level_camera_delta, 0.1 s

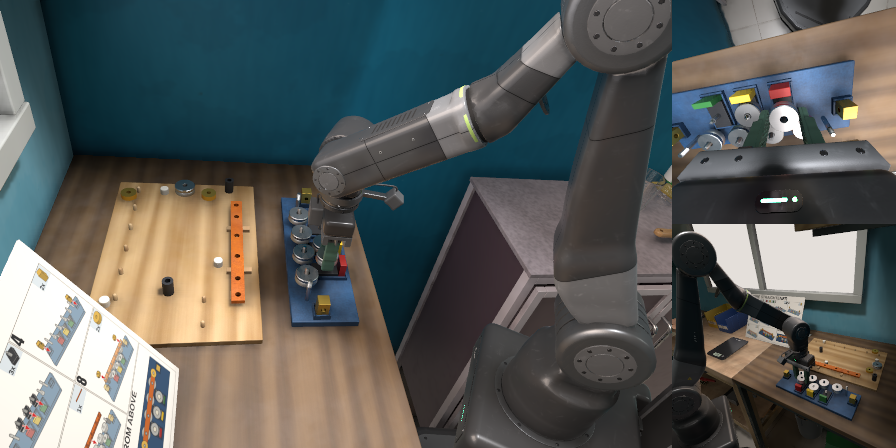R 85 593 615, 0 100 0, 5 0 -100, 39. Base. Camera 1509, 11 64 76, 99 -17 0

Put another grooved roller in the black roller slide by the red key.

R500506500500500500490 B500500500
